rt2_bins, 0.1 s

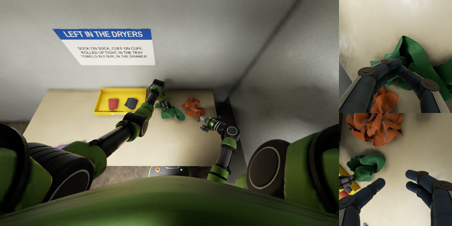R 418 -220 980, 35 33 -88, -64 -60 -48, 36, tips 0 -27 145, 12 26 147, -12 26 147. L 580 37 913, -42 -32 -85, 67 52 -53, 0, tips 0 5 146, 12 1 146, -12 -4 148. Base. Head 0 63. Camera 97 -1 1784, 45 0 -89, 0 -100 0

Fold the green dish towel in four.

0 128 128 128 128 128 128 183 128 128 128 128 128 128 128 128 128 127 128 131 128 128 128 255 128 128 128 128 128 128 128 128 128 128 128 128 128 128
